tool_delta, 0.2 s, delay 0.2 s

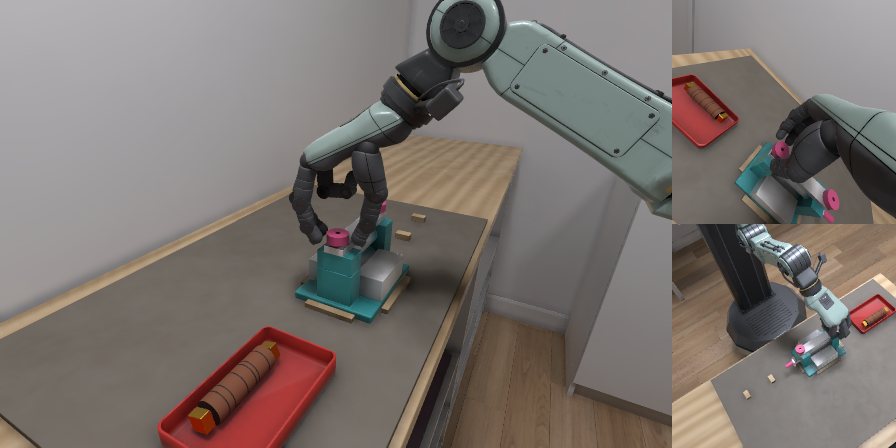R 8 208 445, 0 100 1, -96 0 28, 35, tips 19 29 149, 31 83 150, 8 83 150, -13 48 80. Camera 334, 1 41 91, 100 -2 0

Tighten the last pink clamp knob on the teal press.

R500501500500501431501t500500500i500500500m500500500r500500500
